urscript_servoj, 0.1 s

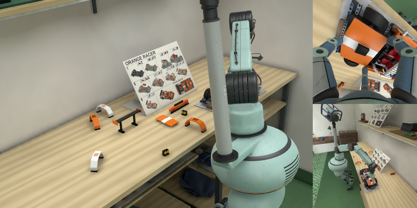R joints 60 55 59 10 64 -154, 305 -560 95, 0 5 -100, 0 100 5, 114, tips 0 -65 147, 56 33 147, -57 33 147. Torso joints 261. Base. Camera -700 1140 928, 63 -63 -45, -73 -68 -5
servoj([1.0500, 0.9670, 1.0343, 0.1694, 1.1177, -2.6938])
rq_move(50)
set_thumb([0.000, -0.065, 0.147])
set_index([0.056, 0.033, 0.147])
set_middle([-0.057, 0.033, 0.147])
set_torso([0.261])
set_base([0.000, 0.000, 0.0000])

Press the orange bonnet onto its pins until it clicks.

servoj([1.0508, 0.9703, 1.0275, 0.1687, 1.1214, -2.6940])
rq_move(78)
set_thumb([0.000, -0.061, 0.147])
set_index([0.047, 0.027, 0.147])
set_middle([-0.047, 0.027, 0.147])
